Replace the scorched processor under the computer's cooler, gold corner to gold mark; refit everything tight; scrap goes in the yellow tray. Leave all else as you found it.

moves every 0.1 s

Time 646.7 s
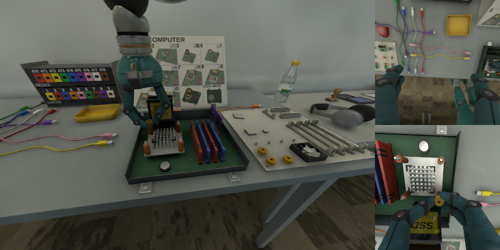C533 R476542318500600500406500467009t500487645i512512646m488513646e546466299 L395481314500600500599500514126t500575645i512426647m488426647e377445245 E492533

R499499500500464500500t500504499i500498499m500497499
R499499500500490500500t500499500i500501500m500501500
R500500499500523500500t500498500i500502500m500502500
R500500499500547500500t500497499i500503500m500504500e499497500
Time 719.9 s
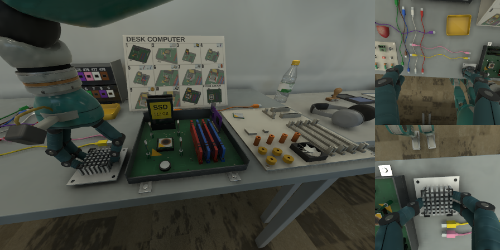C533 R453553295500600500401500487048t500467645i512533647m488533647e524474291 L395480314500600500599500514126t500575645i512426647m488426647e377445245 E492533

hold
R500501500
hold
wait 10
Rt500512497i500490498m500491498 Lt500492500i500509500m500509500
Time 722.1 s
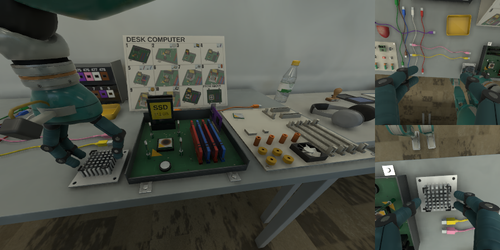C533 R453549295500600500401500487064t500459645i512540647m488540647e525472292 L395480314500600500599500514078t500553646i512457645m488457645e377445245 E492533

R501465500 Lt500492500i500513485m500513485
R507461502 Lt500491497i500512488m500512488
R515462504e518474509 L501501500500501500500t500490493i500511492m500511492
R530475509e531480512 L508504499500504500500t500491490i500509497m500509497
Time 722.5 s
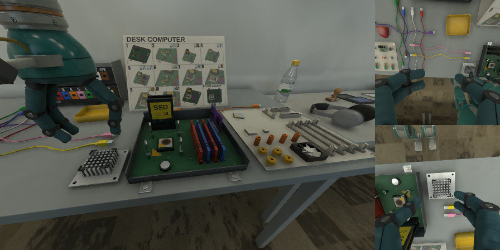C533 R457532297500600500401500487064t500459645i512540647m488540647e530462294 L395481314500600500599500513051t500541641i512472631m488472631e377445245 E492533

R545488513e545488514 L517508498500508500500t500488487i500504499m500504499
R553496516e552494513 L528513496500514500500t500490491i500503500m500503500
R556500516e554496510 L537519495499520500500t500492495
R555501516e553497507 L542521494499523500500t500494498
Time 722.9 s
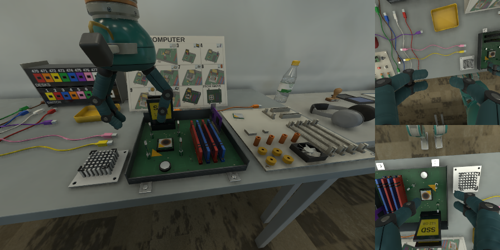C533 R480531303500600500401500488064t500459645i512540647m488540647e551459300 L408487312500600500599500489035t500528630i512476631m488476631e377447246 E492533

R554500516e553497502 L543521494500523500500t500502503
R554500516e552497498 L543522493500523499500t500497500
R554499518e550496495 L544521493500523499500
R553501522e546498493 L544522494500523500500
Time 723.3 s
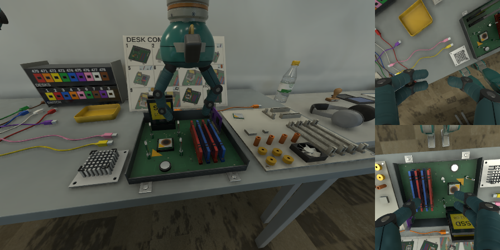C533 R503531311500600500401500488064t500459645i512540647m488540647e573457299 L427496309500600500590500456032t500526630i512476631m488476631e380451251 E492533

R550501527e541498491 L543522494500523500500
R546499533 L543521494500523499500
R543500537 L543522494499523499500
R540500540 L543521494500523500500
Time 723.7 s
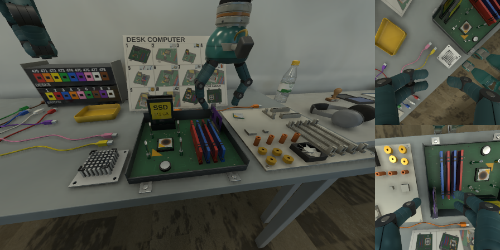C533 R523531325500600500401500488064t500459645i512540647m488540647e589457295 L446506307500600500569500428031t500525630i512476631m488476631e386456260 E492533

R539500542 L543521494500523500500
R538500542 L543521494500523500500
R538500542e505501498 L543522493500523500500
R535500539 L542521494500523500500
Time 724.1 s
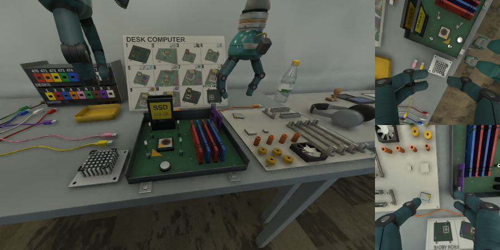C533 R538531341500600499401500488064t500459645i512540647m488540647e593459293 L462514304499600500544500410031t500525630i512476631m488476631e397462269 E492533

R532499536 L539520495500522499500
R524500526 L533518497500520499500
R515500517 L524516499500516500500
R506500508 L518514502500509500500
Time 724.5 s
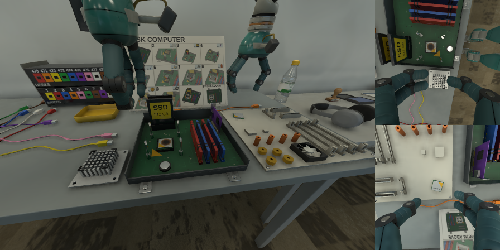C533 R549531353500600500401500488064t500459645i512540647m488540647e592460294 L477522303500600500515500401031t500525630i512476631m488476631e407467275 E492533

L515513503
R500500500 L513514505
L512515507500500500500
L510516508
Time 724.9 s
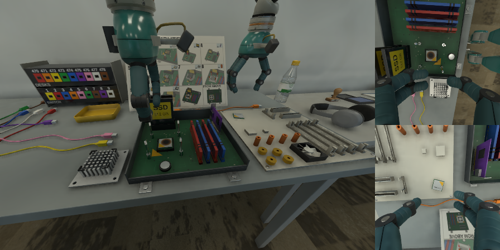C533 R549531354500600500401500488064t500459645i512540647m488540647e592460294 L483528305500600500514500401031t500525630i512476631m488476631e413471278 E492533

L509516508
L508514508
L507511507
L504507504
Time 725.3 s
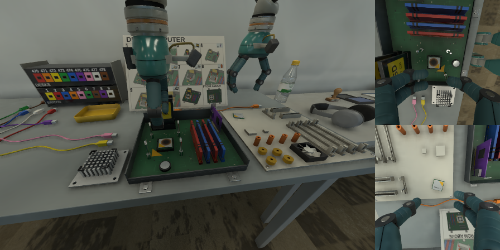C533 R549531354500600500401500488064t500459645i512540647m488540647e592460294 L486534308500600500514500401031t500525630i512476631m488476631e417474279 E492533

hold
hold
hold
Rt500498501i500502501m500502501
Rt500490503i500510502m500510502
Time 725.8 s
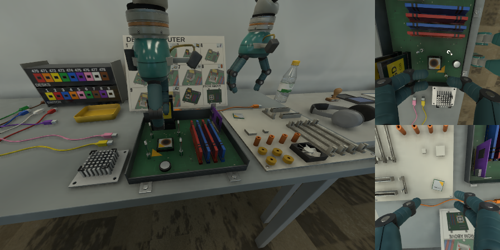C533 R549531354500600500401500488065t500459646i512540647m488541647e592460294 L486534308500600500514500401031t500525630i512476631m488476631e418474279 E492533

Rt500479503i500520502m500520502
Rt500472499i500524500m500524500
Rt500480498i500524498m500524498
Rt500486497
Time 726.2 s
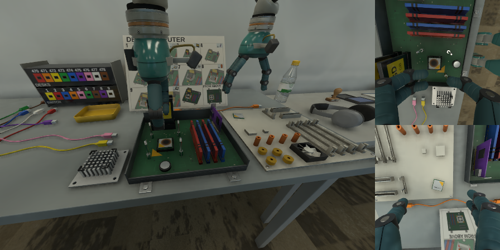C533 R549531354500600500401500488118t500431647i512566648m488566648e592460294 L486534308500600500514500401031t500525630i512476631m488476631e417474279 E492533

hold
hold
hold
Rt500512500i500492500m500492500 L500506503
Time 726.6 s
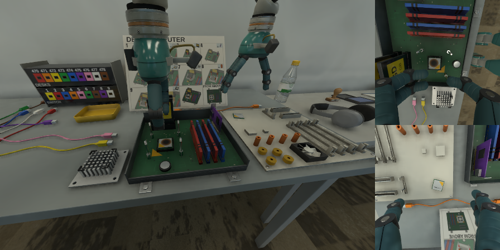C533 R549531354500600500401500488126t500425645i512574647m488574647e592460294 L486535309500600500514500401031t500525630i512476631m488476631e417474279 E492533

Rt500513500i500488500m500488500 L501513506
Rt500511499i500489499m500489499 L501519507
Rt500507499i500490499m500490499 L501521506
Rt500506500i500489500m500489500 L500524503
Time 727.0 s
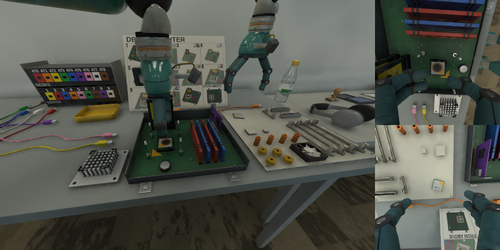C533 R549531354500600500401500488101t500440645i512558647m488558647e592460294 L487543311500600500514500401031t500525630i512476631m488476631e419478279 E492533

Rt500506500i500488500m500488500 L500527500
Rt500506500i500488500m500488500 L500523500
Rt500506500i500488496m500488496 L500517500
Rt500507500i500488490m500488490 L500512500
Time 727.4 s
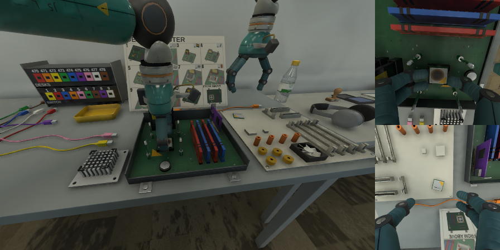C533 R549531354500600500401500488078t500448645i512542644m488542644e592460294 L487552311500600500514500401031t500525630i512476631m488476631e420483278 E492533

Rt500508500i500487485m500487485 L500509500
Rt500509496i500489488m500489488 L500505500
Rt500509492i500490493m500490493
Rt500509489i500492498m500492498
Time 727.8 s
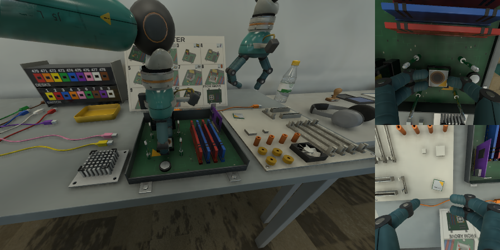C533 R549531354500600500401500488051t500459640i512528631m488528631e592460294 L487554311500600500514500401031t500525630i512476631m488476631e420484278 E492533

Rt500512488 L500501500500501500500t500497500i500504500m500504500
Rt500511492 Lt500496500i500505500m500505500
Rt500508495 L500501500500500500500t500501500i500505500m500505500
Rt500506499 Lt500500499i500501500m500501500
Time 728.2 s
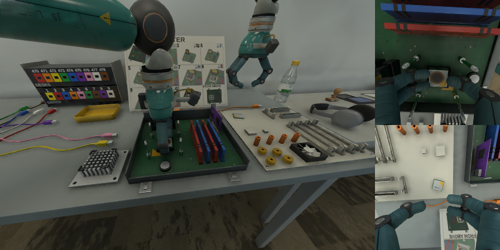C533 R549531354500600500401500488036t500471630i512524631m488524631e592460294 L487554311500600500513500401028t500524630i512479631m488479631e420484278 E492533

Rt500494504i500499500m500499500 Lt500497498i500502499m500502499
Rt500503500 Lt500496498
Lt500495498i500502499m500502499
hold
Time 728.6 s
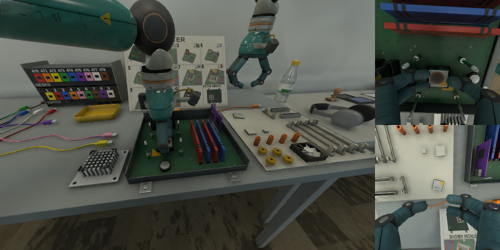C533 R549531354500600500401500488032t500474630i512523630m488523630e592460294 L487554311500600500513500401028t500524629i512480630m488480630e420484278 E492533

Rt500502499
Ri500501500m500501500 L500500500
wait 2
L500498500
L500496500t500494498i500504499m500504499
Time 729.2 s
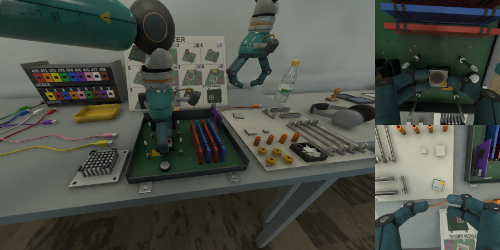C533 R549531354500600500401500488031t500476629i512524631m488524631e592460294 L487553311500600500513500401028t500524629i512479630m488479631e420484278 E492533

L500495500
L500494500t500493497i500505498m500505498
L500493500
L500493500t500492497i500507497m500507497
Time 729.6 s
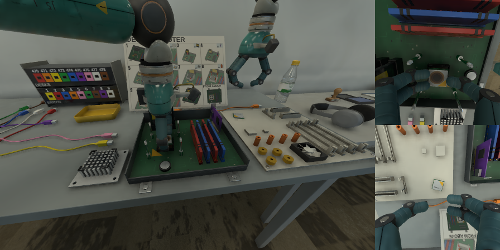C533 R549531354500600500401500488031t500476629i512524631m488524631e592460294 L487551311500600500513500401027t500524630i512479631m488479631e420483278 E492533

L500495500
hold
Lt500491496i500508497m500508497
hold
R500501500 L500499500t500489494i500509496m500509496
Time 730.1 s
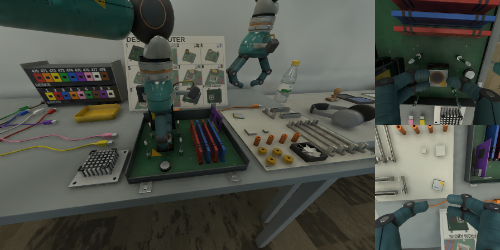C533 R549531354500600500401500488031t500476629i512524631m488524631e592460294 L487550311500600500513500401027t500524630i512480631m488480631e420482278 E492533

R500506499499503500500 L500492500
R500511499500507500500 L500483500
R499515499500510500500 L500474501
R499517499500511500500 L500469500
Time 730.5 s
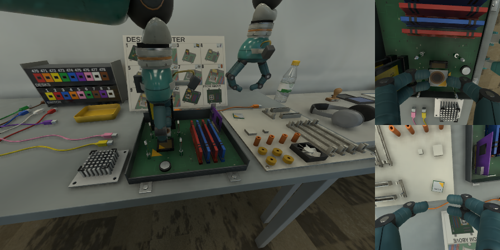C533 R549535353500600500400500496031t500476629i512524631m488524631e592462294 L487543311500600500513500401027t500524630i512480631m488480631e419479279 E492533

R499518499500512500500 L499463501
R500518499500512500500 L495462503
R500516499500510500500 L480471512
R500512499500508500500e499502500 L465483521
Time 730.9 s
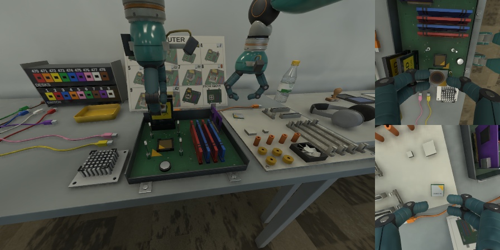C533 R548543353500600500401500513031t500476629i512524631m488524631e591466294 L483528313500600500513500401027t500524630i512480631m488480631e416470279 E492533

R499507499 L456494526
L453498527500497500500
R500500500 L453500527500485500500
L454500527500472500500
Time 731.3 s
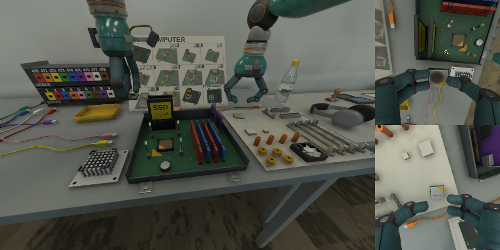C533 R548544352500600499401500517031t500476629i512524631m488524631e591466295 L466527323500600500517500402027t500524630i512480631m488480631e407469275 E492533

L454500527500462500500
L453500528501457501500
L451500528501455501500
L451500528501455501500
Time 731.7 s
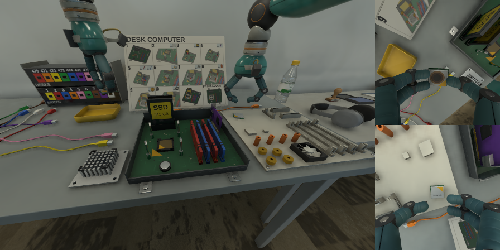C533 R548544353500600500401500517031t500476629i512524631m488524631e591466295 L443527337500600500574500433027t500524630i512480631m488480631e404468273 E492533

L451500528501455500500
L454500528501455500500
L458502525501455501500
L464505521501457501500
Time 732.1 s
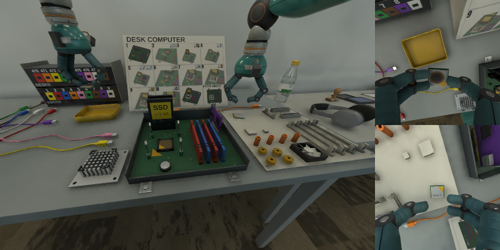C533 R548544353500600500401500517031t500476629i512524631m488524631e591466294 L423527349500600500600500495027t500524630i512480631m488480631e408468275 E492533

L473513516501472501500
L481521512500489501500
L490528507
L496531503
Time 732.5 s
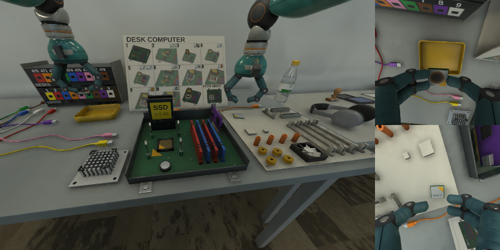C533 R548544353500600500401500517031t500476629i512524631m488524631e591466294 L415535354500600500598500520027t500524630i512480631m488480631e418472280 E492533

L498527501
L499519501
L500510500
hold
